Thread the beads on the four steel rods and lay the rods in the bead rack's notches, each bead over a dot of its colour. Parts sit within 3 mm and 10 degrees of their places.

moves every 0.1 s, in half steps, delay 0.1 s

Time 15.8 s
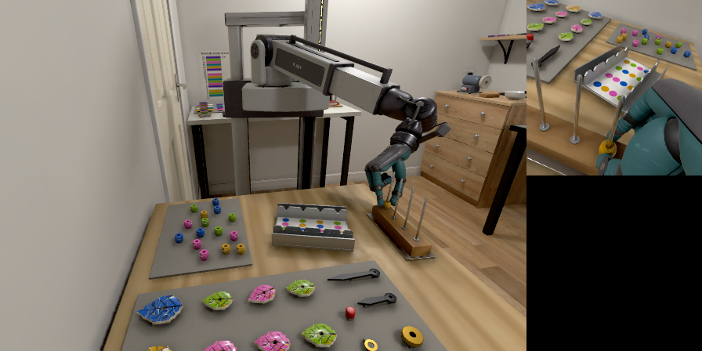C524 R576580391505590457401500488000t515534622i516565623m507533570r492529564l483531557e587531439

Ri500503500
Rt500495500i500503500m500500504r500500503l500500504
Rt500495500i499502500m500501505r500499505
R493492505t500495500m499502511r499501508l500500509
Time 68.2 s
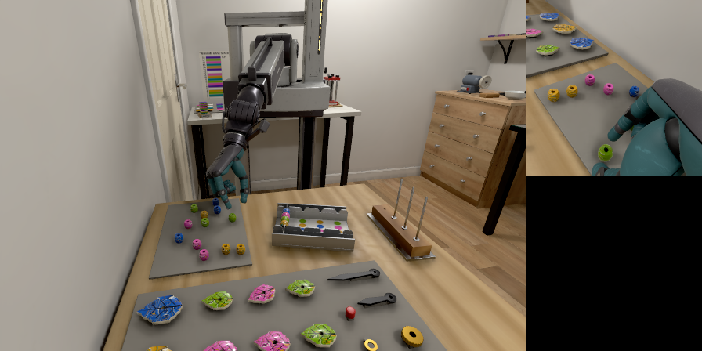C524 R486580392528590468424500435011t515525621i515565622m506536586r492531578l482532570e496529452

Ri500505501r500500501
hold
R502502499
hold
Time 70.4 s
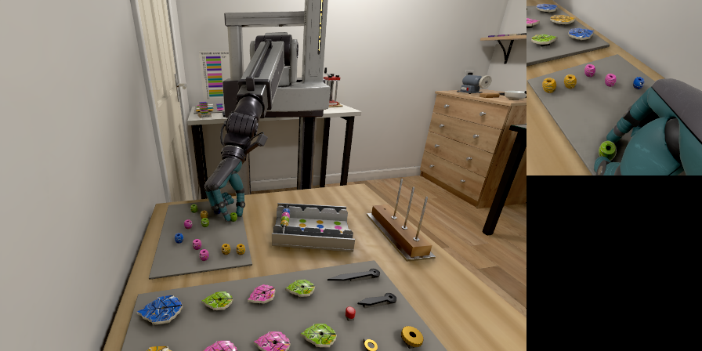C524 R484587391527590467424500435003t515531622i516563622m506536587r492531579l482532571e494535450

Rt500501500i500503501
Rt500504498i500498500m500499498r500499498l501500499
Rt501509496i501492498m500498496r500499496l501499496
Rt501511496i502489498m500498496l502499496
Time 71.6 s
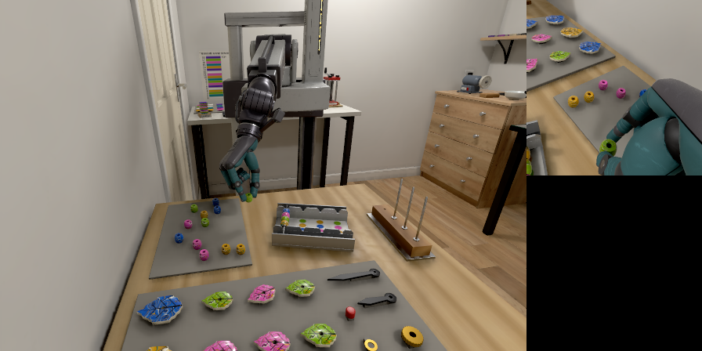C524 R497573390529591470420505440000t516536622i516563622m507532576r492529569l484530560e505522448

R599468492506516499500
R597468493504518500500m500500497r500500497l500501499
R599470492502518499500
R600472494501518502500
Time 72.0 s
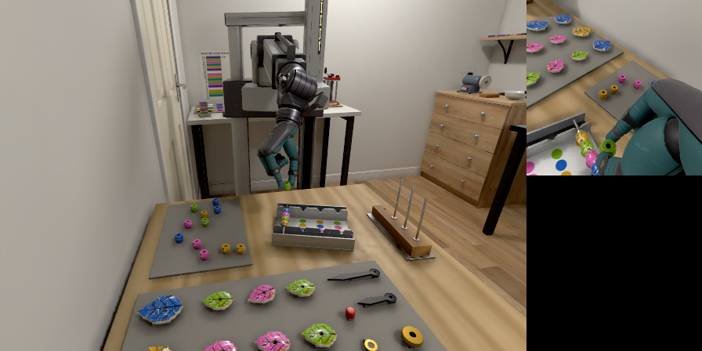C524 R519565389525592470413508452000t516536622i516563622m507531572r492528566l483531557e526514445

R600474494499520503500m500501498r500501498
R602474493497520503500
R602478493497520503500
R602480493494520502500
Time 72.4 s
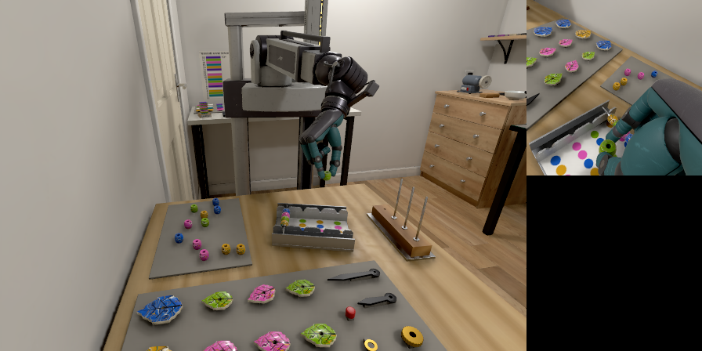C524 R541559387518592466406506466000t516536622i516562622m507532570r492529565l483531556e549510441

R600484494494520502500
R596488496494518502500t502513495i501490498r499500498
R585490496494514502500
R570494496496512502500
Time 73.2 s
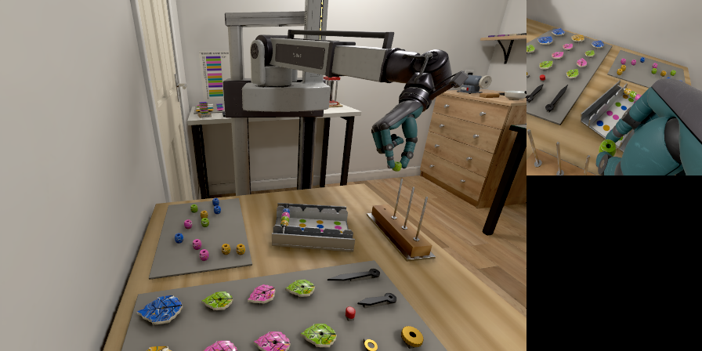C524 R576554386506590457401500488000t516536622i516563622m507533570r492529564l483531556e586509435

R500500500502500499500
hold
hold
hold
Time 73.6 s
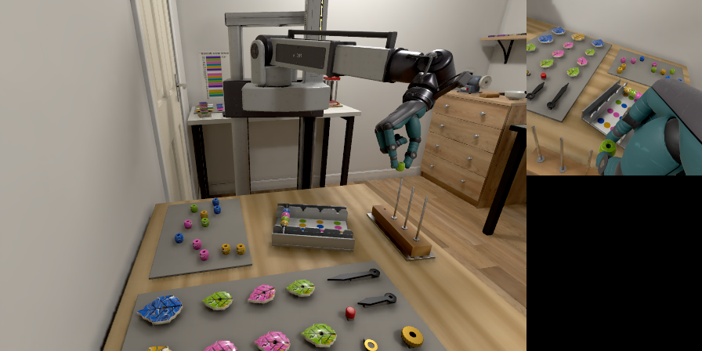C524 R577554386505590457401500488000t516536622i516563622m507533570r492529564l483531556e587508435

hold
R497500497
hold
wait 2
R497504484
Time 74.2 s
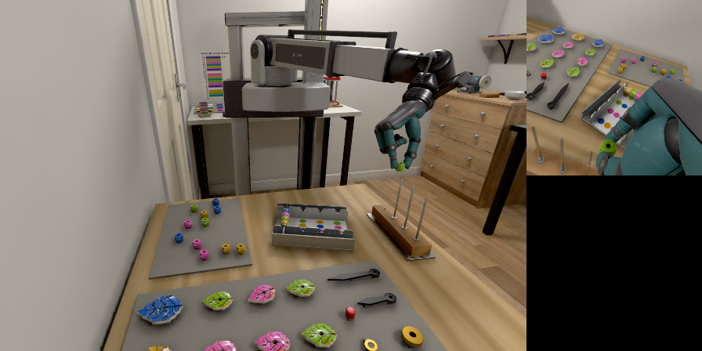C524 R576554386506590457401500488000t516536622i516563622m507533570r492529564l483531556e587508435

R499508472
R499516477
R498522490
R498528496
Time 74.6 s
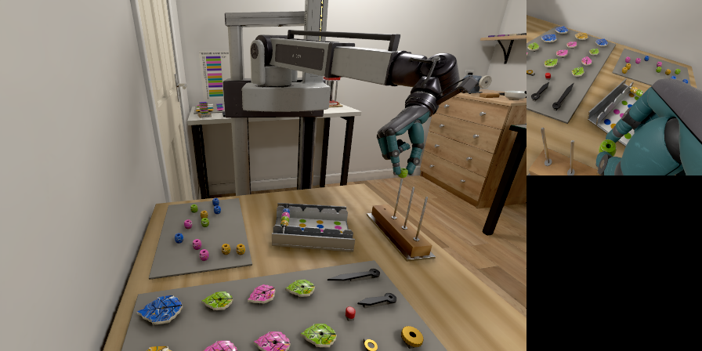C524 R577557381505590457401500488000t516536622i516563622m507533570r492529564l483531556e588511431

R497538499
R497552499
R497566499
R499568498
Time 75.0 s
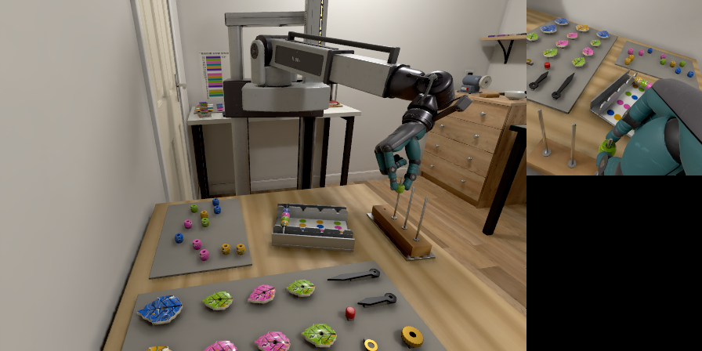C524 R577566381505590457401500488000t516536622i516563622m507533570r492529564l483531556e588518430

R497564499500500500500
R497548499
R497534499
R498518501
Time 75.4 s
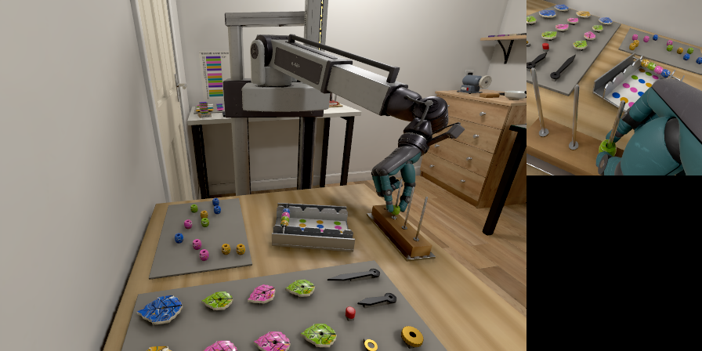C524 R577579381505590457401500488000t516536622i516563622m507533570r492529564l483531556e588529430

hold
hold
hold
Rt501507498i500495499r500500499
Rt499500500i499500500r500500499l500500499
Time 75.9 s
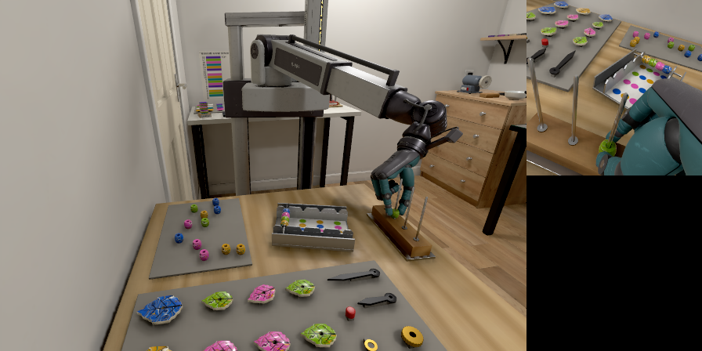C524 R577580381505590457401500488000t516536622i516563622m507533570r492529564l483531556e588531430

Rt500499500i500501500r499500500l499500500
Rr499500500l500500501
Rt500500499i500501500r500500501l501500501
Rt500499499i500501500r501500500l501500500
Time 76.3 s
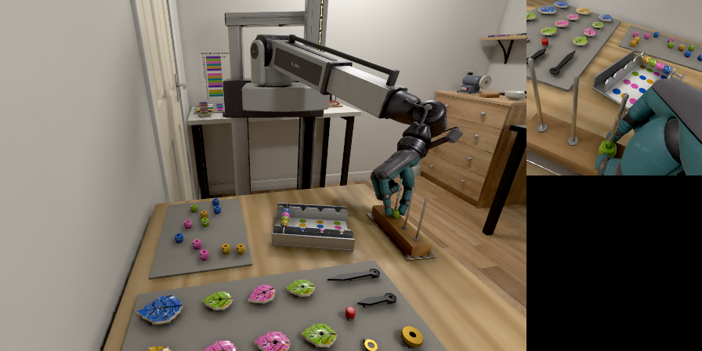C524 R577580381505590457401500488000t515534622i516564623m507533570r491529564l482531556e588531430

Rt501495500i500505501m500500501l501500501
Rt500492500i500507500m500502505r500500504l500500506
Ri499505500m500502508r499502509l500500508
R499500498i499501500m500502512l500501510
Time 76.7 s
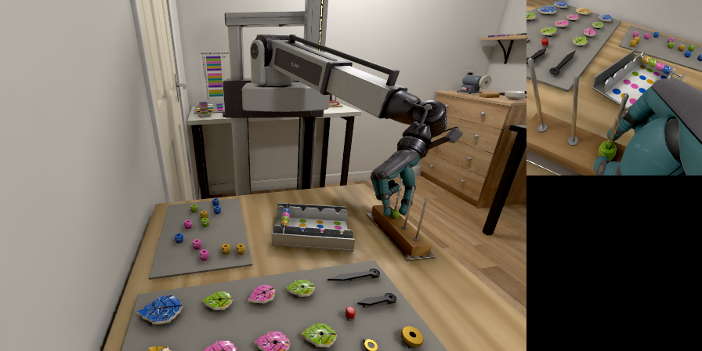C524 R577580381505590457401500488006t516529622i516569623m507533571r492528566l483531558e588531430

Rm500501507r500501506l500501505
Rr500501503l500501504
R493492505m499501503r500501503
R487480516m499501505l500501502
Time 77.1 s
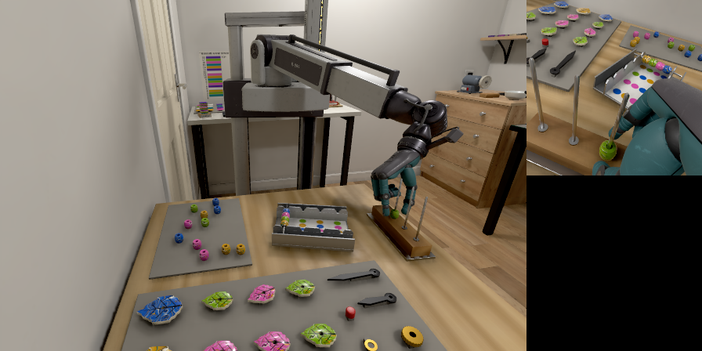C524 R577580381505590457401500488011t515526622i515570623m507535581r492530575l482532566e588531430

R470472522505496496500l500501502
R443472514510490493500l500500503
R418478503511486491500l500500501
R403486492510482489500l500500501
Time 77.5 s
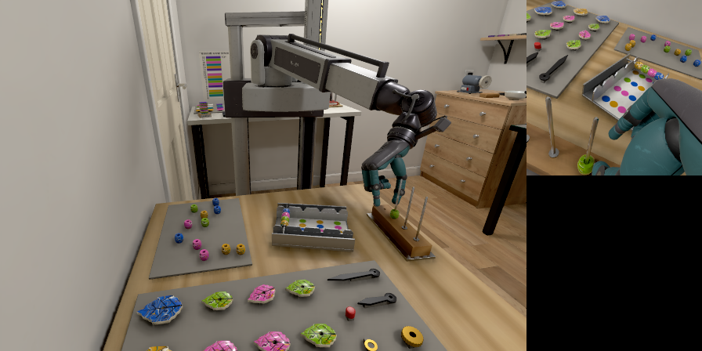C524 R570575385509591461401503485012t515526622i515570623m506536586r491531578l482532569e580525434

R396492486510482489500l500500501
R396494486509482492500
R398496485506482493500
R398498485503484492500
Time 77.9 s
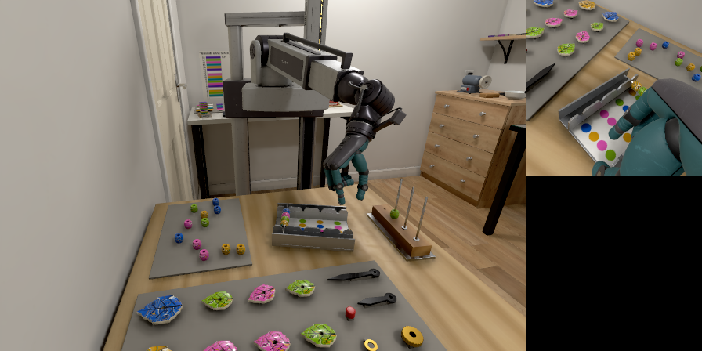C524 R549573383521593470405513472012t515526622i515570623m506536586r491531578l482532570e555520433

R396498486501484493500
R397498488498484496500
R397502488497486497500
R399504489497486499500
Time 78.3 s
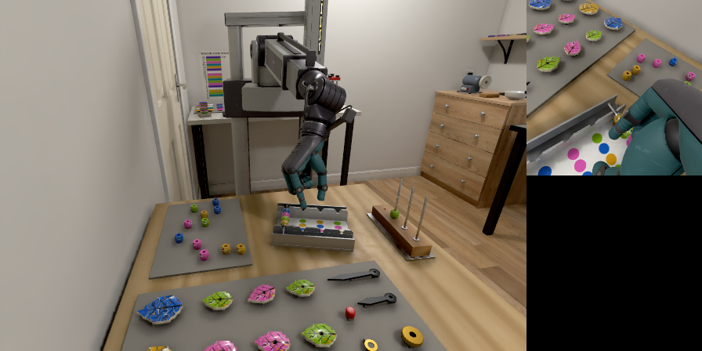C524 R527572381529592475410518460012t515526622i515570623m506536586r491531578l482532570e532519432

R399504489496486500500
R399506489496488500500
R399510487494488501500
R399512487493488503500
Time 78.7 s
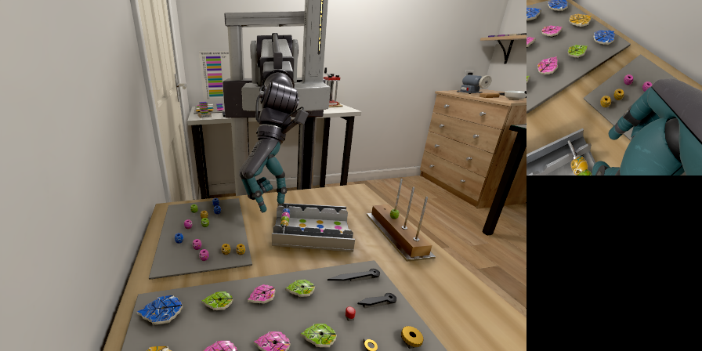C524 R504573378533591476415517450012t515526622i515570623m506536586r491531578l482532570e511520432

R399512489492488506500
R401512488490490507500
R405514487490490507500
R409516487491492508500
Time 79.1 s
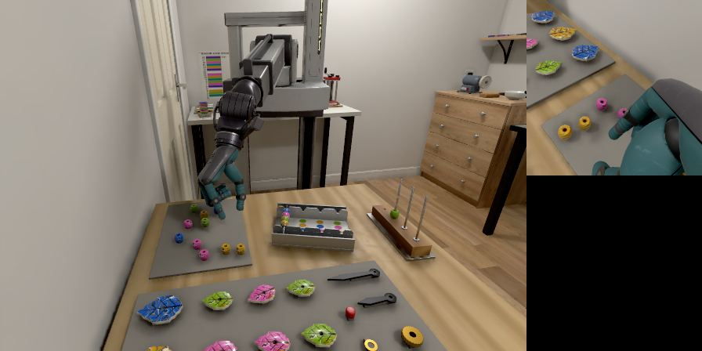C524 R482576376533591473420512441012t515526622i515570623m506536586r491531578l482532570e491524432

R419514489491494508500
R433512492492494508500
R450510495494496507500
R466506497496498506500
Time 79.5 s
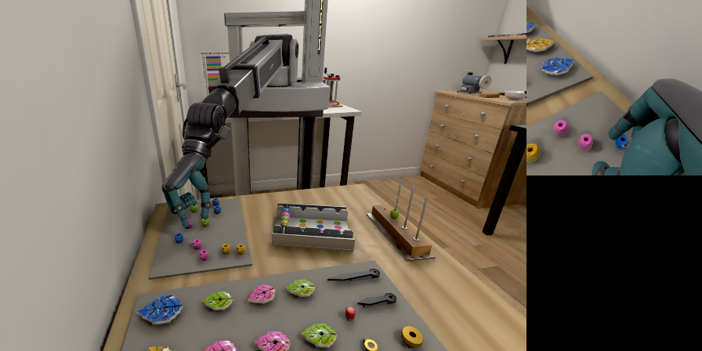C524 R465579373530590469423503436012t515526622i515570623m506536586r491531578l482532570e477529432

R481504497497500503500
R492502497
hold
hold
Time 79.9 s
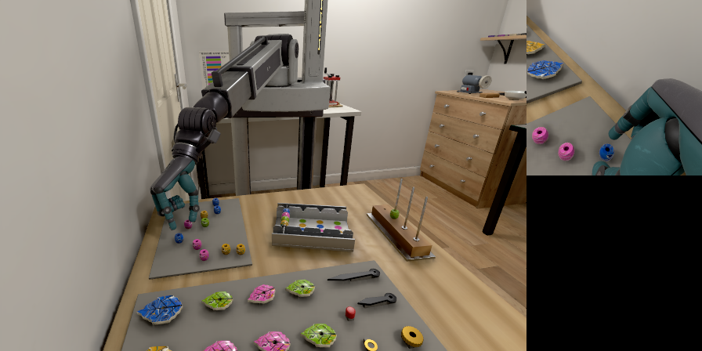C524 R460580373528590467424500435012t515526622i515570623m506536586r491531578l482532570e473530432

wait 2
R502500499
hold
R502502499
hold
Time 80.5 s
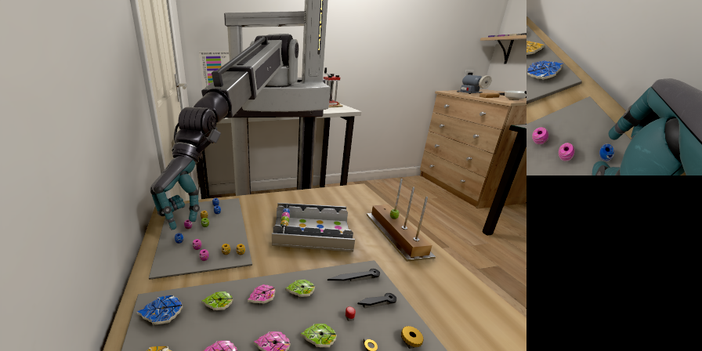C524 R460580373527590467424500435012t515526622i515570623m506536586r491531578l482532570e473530432

hold
hold
R495510493
R489522490
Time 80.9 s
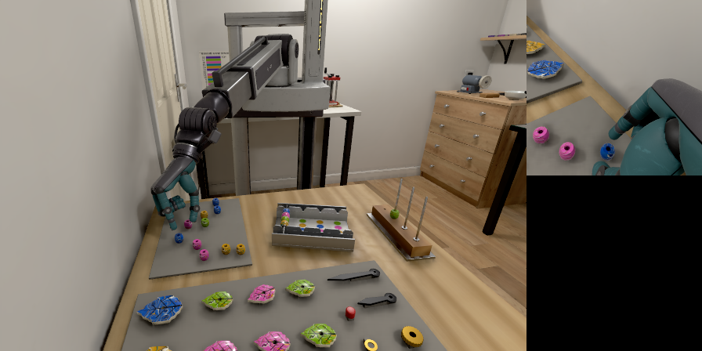C524 R460581372527590467424500435012t515526622i515570623m506536586r491531578l482532570e473531432

R486526488
R490524491
R496522495
R499518498
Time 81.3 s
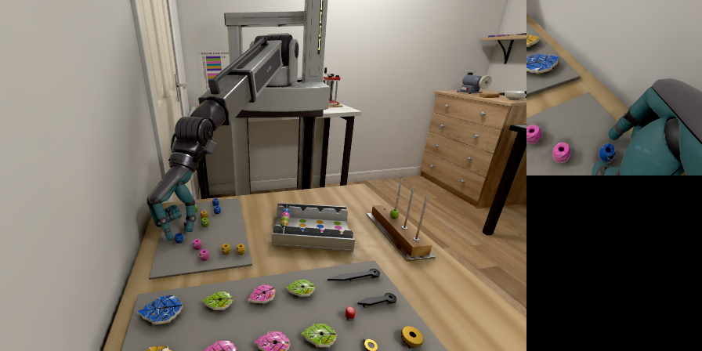C524 R458585371528590467424500435012t515526622i515570623m506536586r491531578l482532570e471535430

R500510500
hold
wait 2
Rt500503500i501494499
Rt500506500i501493499
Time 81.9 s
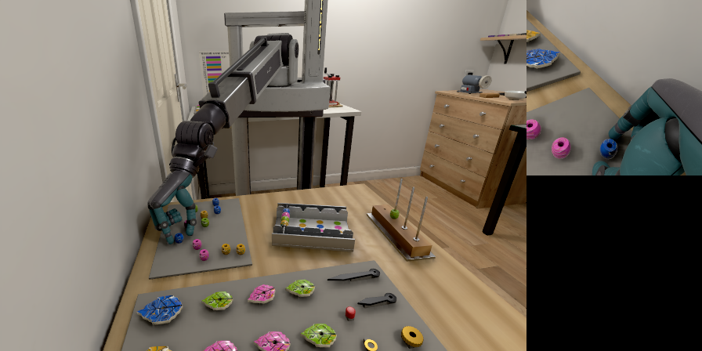C524 R458587371527590467424500435012t515526622i515570623m506536586r491531578l482532570e471537430

Rt499509500i500495499
Rt500504500i500498500
Rt500503500i501496499
Rt500501500i500504501
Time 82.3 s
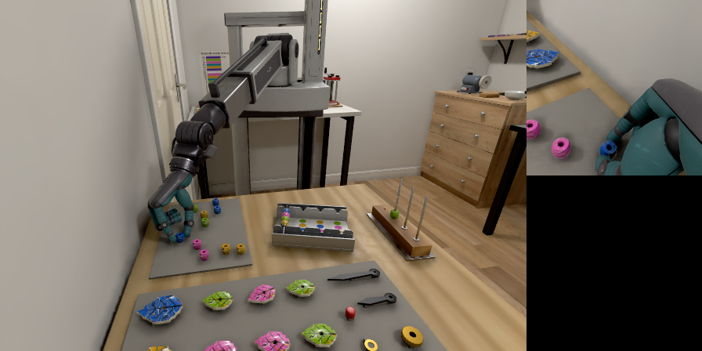C524 R458587371527590467424500435002t515533622i516564622m506536586r491531578l482532570e471537430

Rt501505498i500501500m500500498r500499498l501500499
Rt501510496i500495499m501498496r500499496l501499496
R500488500t501511496i501490498m501498496l502499496
R502468499m500498496r500499496l502499496
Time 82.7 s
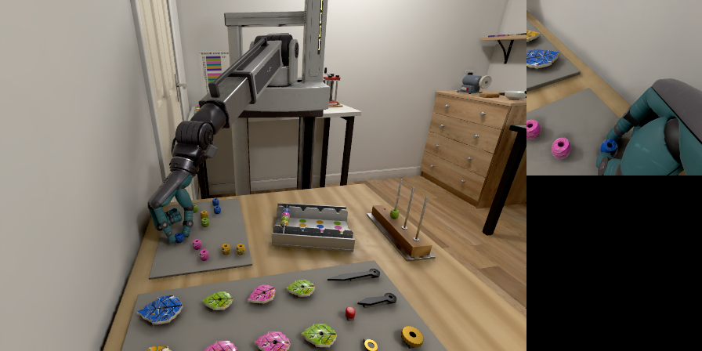C524 R458587371527590467424500435000t516536621i516565622m506535584r492531577l482532568e471537430

R518454501502500499500m500498496r500499496l502500496
R543448503507504495500m500499496r500499496l501499496
R568450506508508492500i501491498m500499496r500499496l501499496
R586460509509508492500m500499496r500499496l500499496
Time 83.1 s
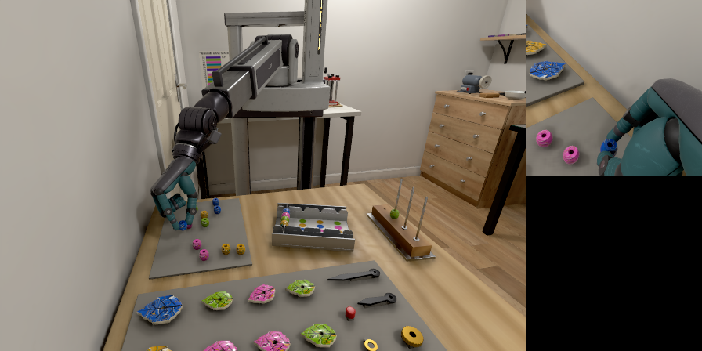C524 R462578371528591469423502437000t516536621i516564622m507533579r492530572l484531563e475528430

R598466510510510493500m500499496r500499496
R602472510511512495500m500499496r500499496l500501498
R602476510509514496500m500499496r500500496
R601476511507514497500
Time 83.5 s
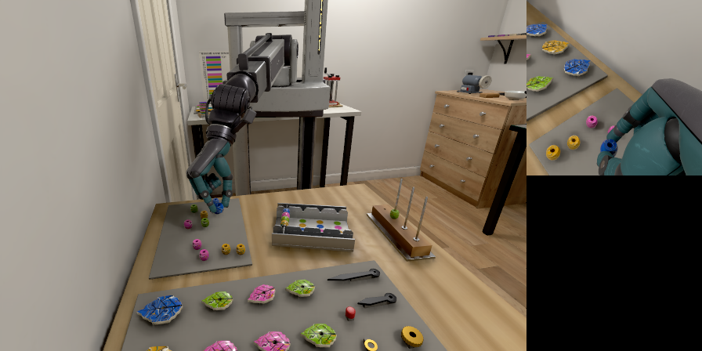C524 R483570374530591473418510444000t516536621i516564622m507532575r492528568l483530558e493519430

R602474510506514499500m500500497r500500497l500501499
R602476510506514499500
R602478510504514500500
R603478512501516502500m500501499r500501498
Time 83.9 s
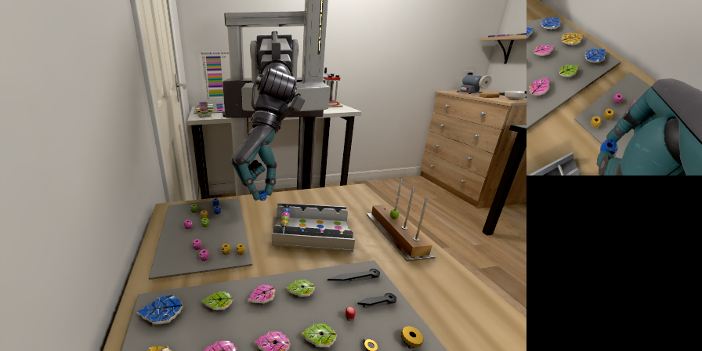C524 R506565377528592473412513454000t516536621i516564622m507532571r492528565l483531557e515513431

R603480512500516504500
R603480512500514504500
R603480512497514503500
R603480512495516504500
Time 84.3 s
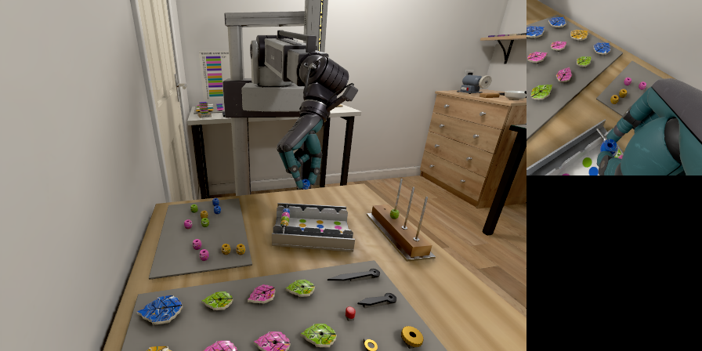C524 R528560380521593470407510465000t516536621i516564622m507533570r492529564l483531556e538510432

R603484512493516505500
R603486512493516505500
R601486513493514505500
R600488514493514505500
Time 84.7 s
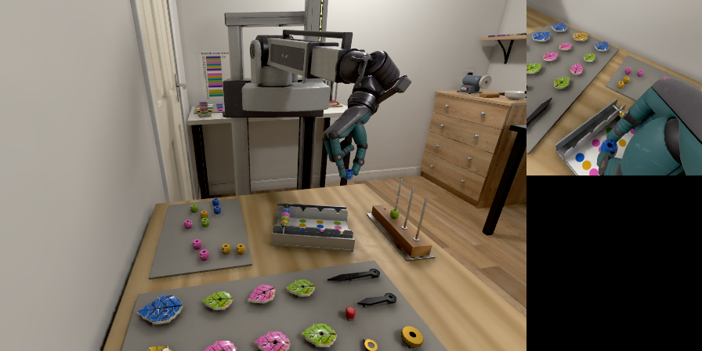C524 R551556382513592463403505477000t516536621i516564622m507533570r492529564l483531556e561508433

R590492511493512503500
R573494508494510502500
R553496506498506501500
R536498502500504500500
